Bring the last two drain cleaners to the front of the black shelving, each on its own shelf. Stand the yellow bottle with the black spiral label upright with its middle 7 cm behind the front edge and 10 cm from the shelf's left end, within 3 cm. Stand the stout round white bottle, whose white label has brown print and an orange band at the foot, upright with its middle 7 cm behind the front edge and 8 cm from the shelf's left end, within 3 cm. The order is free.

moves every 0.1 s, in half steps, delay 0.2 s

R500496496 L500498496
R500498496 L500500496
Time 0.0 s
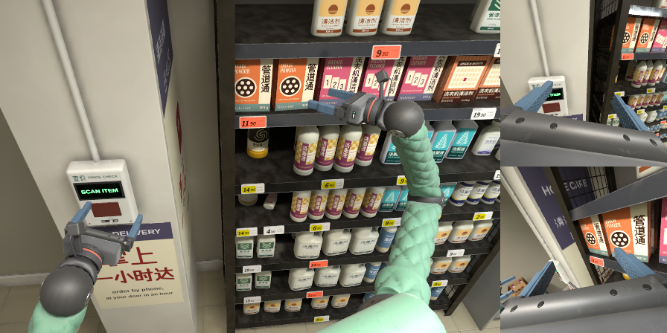C539 R546615464419507558559512580110e654712468 L422657397510507599597522489110e383752273

R502504496e495514502 L500504496e502512505
R500512496e495522502 L502512496e502520505
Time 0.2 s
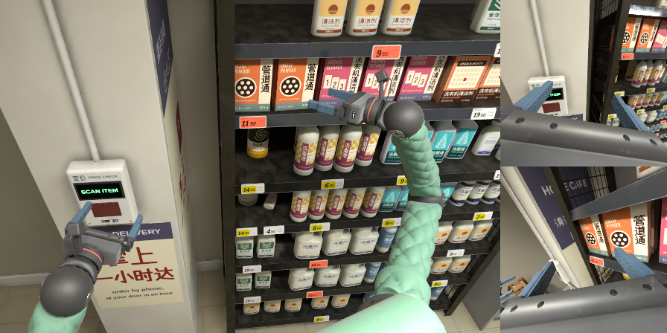C539 R546615464419507558559512580110e654712468 L422657397510507599597522489110e383752273

R500520496e497528501 L501520498e502528505
R500526496e497534501 L500526496e502534505
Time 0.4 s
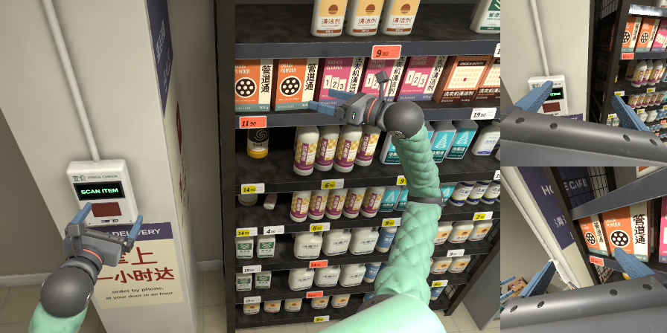C539 R546616464419507558559512580110e654713468 L422658397510507599597522489110e383752273

R502534495e497544503 L500534496e500542504
R501542494e497550501 L500542496e500548504
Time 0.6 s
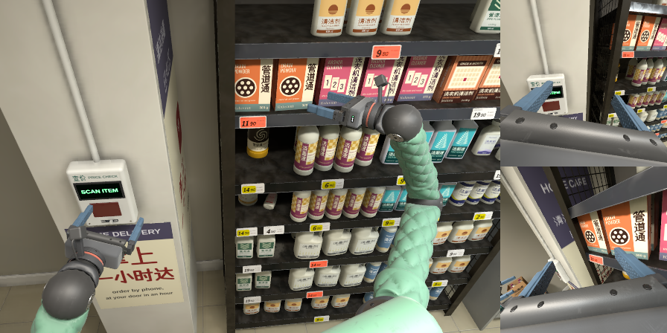C539 R546619464419507558559512580110e654715468 L422660397510507599597521489110e383755273

R500546496e495556502 L502546496e503552503
R500552496e483566510 L502552496e504556500
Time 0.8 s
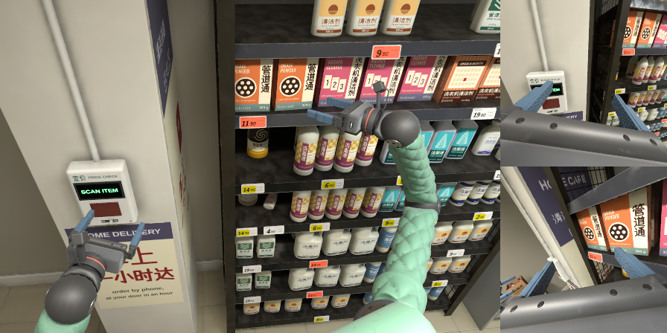C539 R546624464419507558559512580110e654721468 L422666397510507599597521489110e383761273

R502548496e483562508 L502548496e504554500
R502542496e489552504 L500542496e504548502
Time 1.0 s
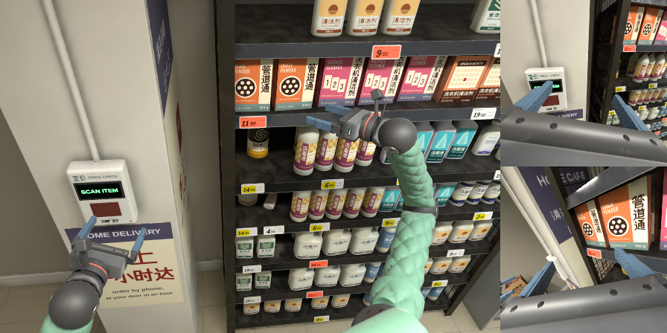C539 R546628464419507558559512580110e653724468 L422670397510507599597521489110e383764273

R502536495e495544502 L500536496e501542503
R501536494e497544503 L501536494e500544504
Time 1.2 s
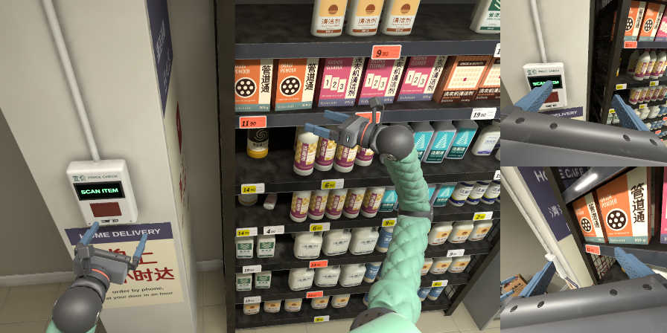C539 R546634464419507558559512580110e652730469 L422675397510507599597521489110e384769273

R500538496e500546500 L500540496e500548504
R499540497e500548500 L500540496e502548505
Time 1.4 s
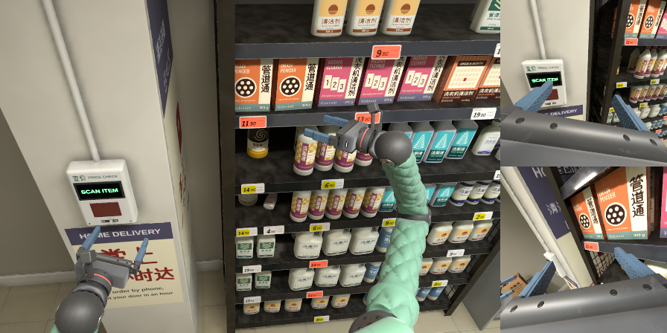C539 R546638464419507558559512580110e651735469 L422679397510507599597522489110e384773273

R502540496e497548501 L501540498e502546505
R500542496e494550504 L502542496e503548503
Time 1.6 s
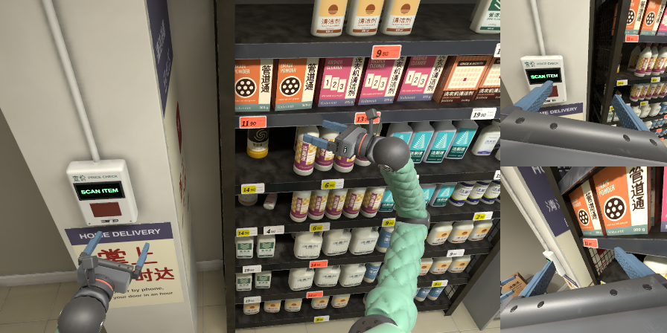C539 R546642464419507558559512580110e652739469 L422684397510507599597521489110e383777273

R500540496e495548502 L502540496e503546503
R500536496e497542501 L500536496e501544503
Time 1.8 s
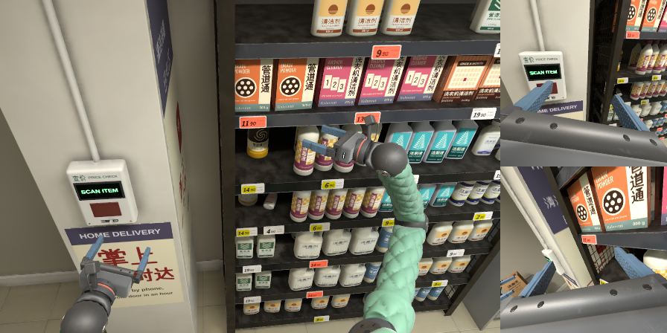C539 R546647464419507558559512580110e652744469 L422688397510507599597521489110e384782273

R502536495e497546503 L500538496e501546503
R502538495e497548501 L500540496e501546503
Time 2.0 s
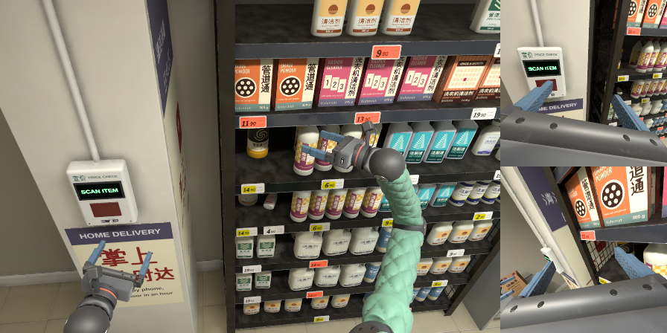C539 R546651464419507558559512580110e651748469 L422693397510507599597521489110e384786273

R500540496e497548501 L502540496e502548505
R499538497e497544501 L501538498e502544505
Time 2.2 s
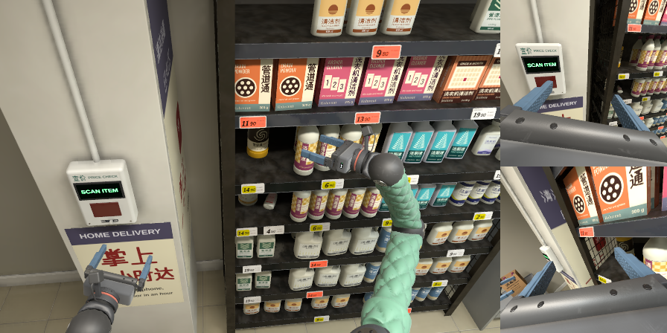C539 R546655464419507558559512580110e652752469 L422697397510507599597521489110e384790273

R502538496e495546502 L502538496e503546503
R502534496e497542501 L500536496e501542503
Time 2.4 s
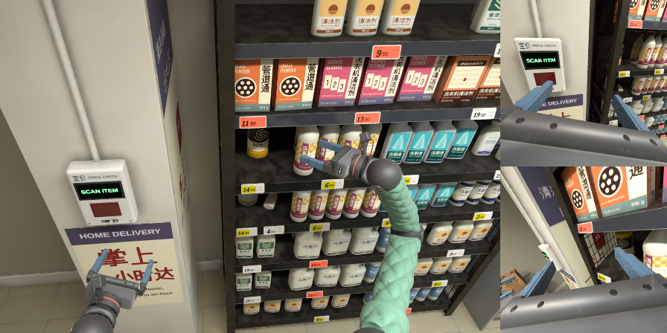C539 R546660464419507558559512580110e652756469 L422701397510507599597521489110e384795273

R500538496e497546503 L500538496e501546503
R500538496e497546501 L499538497e500546504
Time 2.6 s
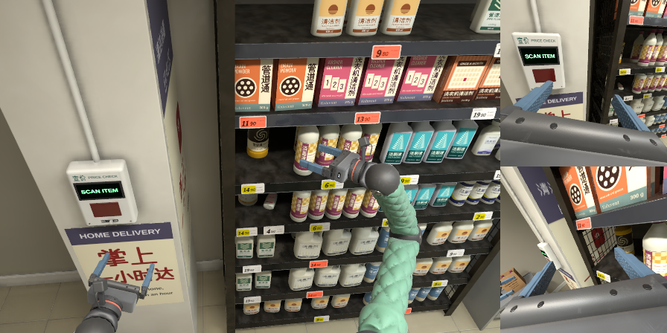C539 R546664464419507558559512580110e652761469 L422705397510507599597521489110e384799273

R500544496e495552502 L501544498e503550503
R502540496e497548503 L502540496e503546503
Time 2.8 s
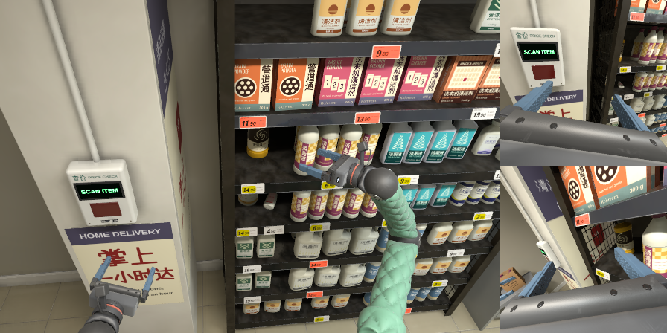C539 R546668464419507558559512580110e652765469 L422710397510507599597522489110e384803273

R502536496e497544501 L502536496e501544503
R500538496e497546503 L500538496e501546503
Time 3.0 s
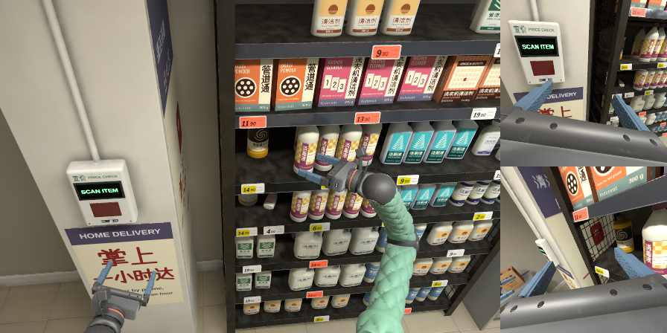C539 R546674464419507558559512580110e652772469 L422715397510507599597521489110e384810273

R500538496e497546501 L500540496e501548503
R500540496e497548501 L500542496e501548503
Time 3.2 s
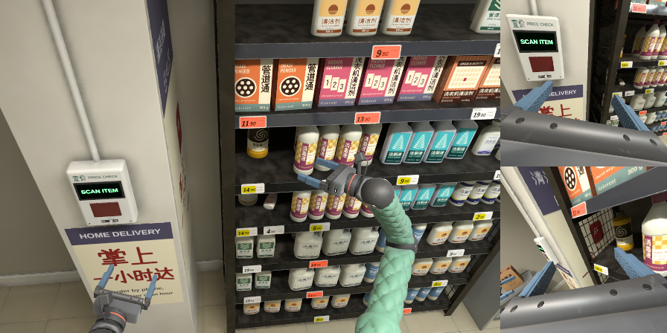C539 R546677464419507558559512580110e652774469 L422718397510507599597521489110e384812273

R502542496e497550501 L501542498e501550503
R502540496e497548501 L501538498e502546505
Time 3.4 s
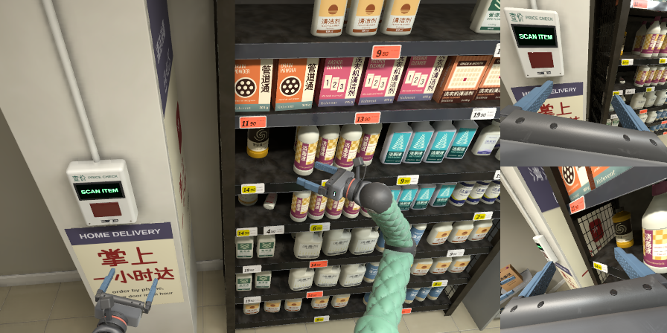C539 R546681464419507558559512580110e652778469 L422723397510507599597521489110e384816273

R502540496e495548502 L502540496e503546503
R500536496e497546501 L500538496e501546503
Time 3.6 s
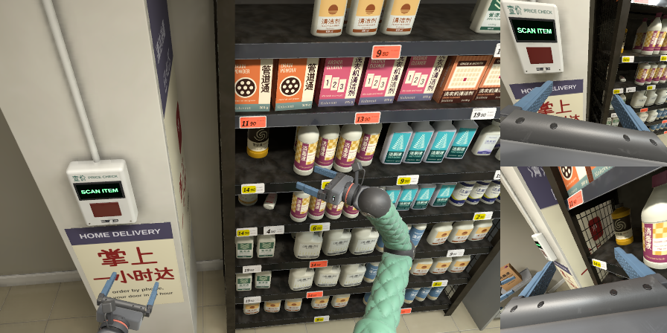C539 R546686464419507558559512580110e652782469 L422727397510507599597521489110e383821273

R500540496e497548503 L500542496e502548501
R500540496e497548503 L499540497e501548503
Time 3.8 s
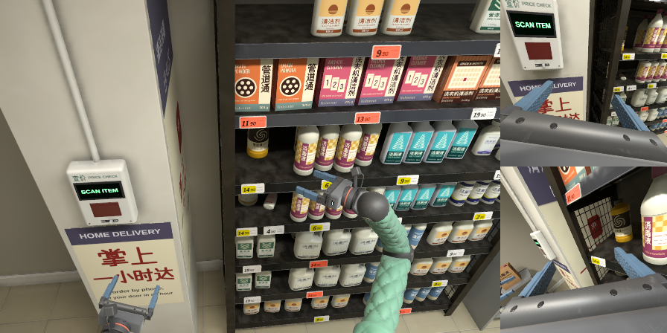C539 R546690464419507558559512580110e652787469 L422732397510507599597522489110e384825273

R502540496e500548500 L501540498e501548503
R502534496e505538498 L501534498e499542506
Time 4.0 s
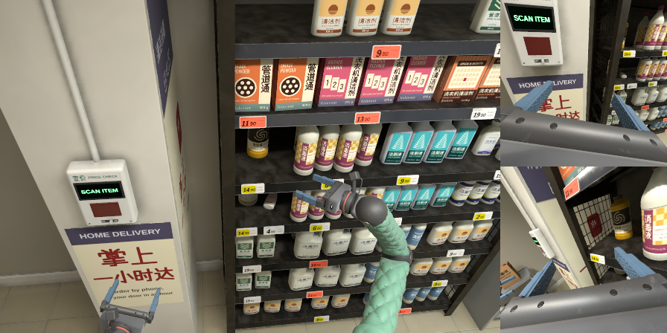C539 R546696464419507558559512580110e652793469 L422737397510507599597521489110e384832273

R502526496e514528493 L502526496e499536508
R500518496e509522495 L500520496e499530506
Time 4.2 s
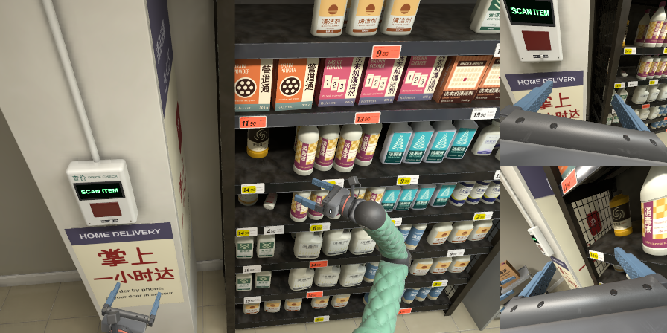C539 R546699464419507558559512580110e652796469 L422740397510507599597521489110e383834273

R500510496e500516500 L500512496
Re491514505
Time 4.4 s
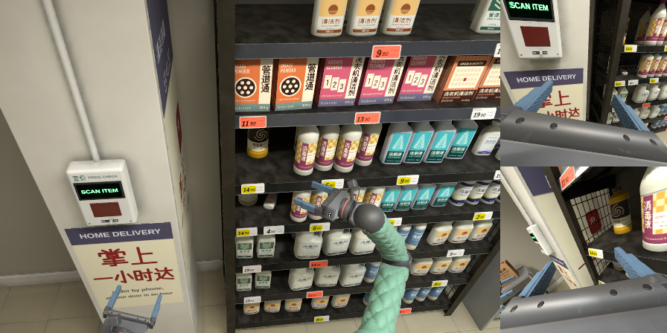C539 R546702464419507558559512580110e654798468 L422743397510507599597521489110e383838274

hold
hold
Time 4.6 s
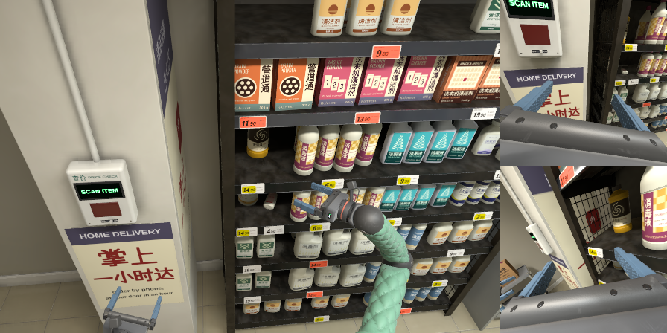C539 R546703463419507558559512580110e655799467 L422744397510507599597521489110e383839274

R493510510499508497500
R484522526498518495500
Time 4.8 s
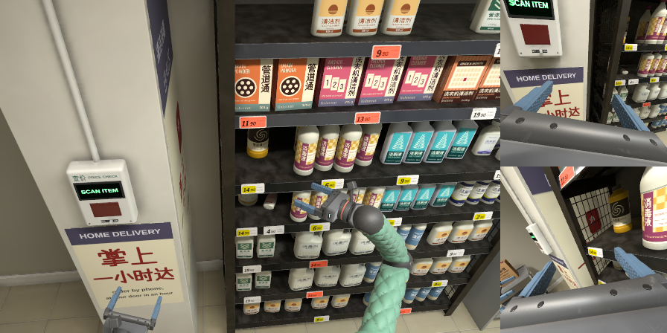C539 R546703464419507558559512580110e654800468 L422744397510507599597521489110e383840274

R475542537495526491500
R470556542496530489500
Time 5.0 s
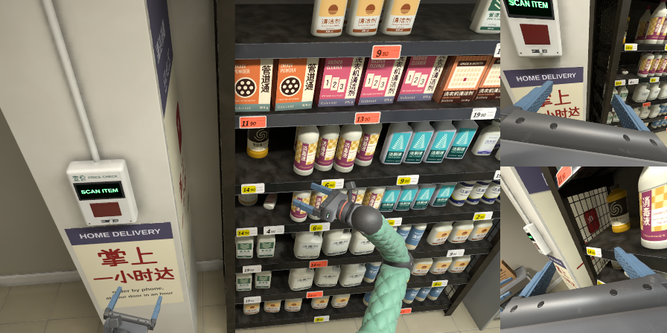C539 R545704465421509561562512578110e655799467 L422744397510507599597521489110e383840274

R469564541496532489500
R470562537496530489500 L501498498
